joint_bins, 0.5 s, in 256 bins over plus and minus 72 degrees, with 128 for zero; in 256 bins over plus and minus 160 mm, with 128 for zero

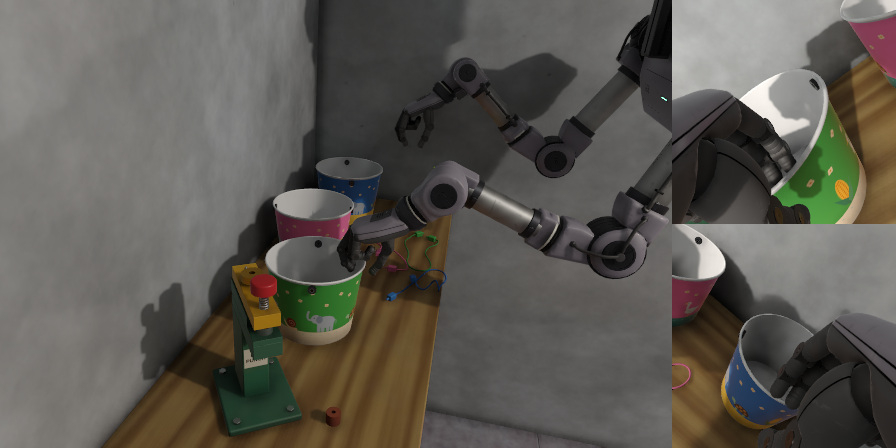R joints 25 -1 108 9 -94 -6, 576 -230 236, 5 7 -100, 98 19 6, 26, tips 15 27 124, 22 67 125, 5 67 125, -11 40 66, -27 38 59. L joints 17 7 96 6 -66 2, 598 318 133, 16 1 -99, -99 -3 -16, 26, tips 15 -27 124, 22 -68 125, 5 -67 125, -11 -40 65, -27 -38 59. Torso joints 536. Base. Camera 448 1215 627, 20 -89 -41, -97 -24 4

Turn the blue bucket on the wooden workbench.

128 128 128 128 128 128 68 128 128 128 128 128 128 128 128 128 128 128 128 128 128 128 131 129 135 129 118 129 69 128 128 128 128 128 128 128 128 128 128 128 128 128 128 128 128 128 128 128
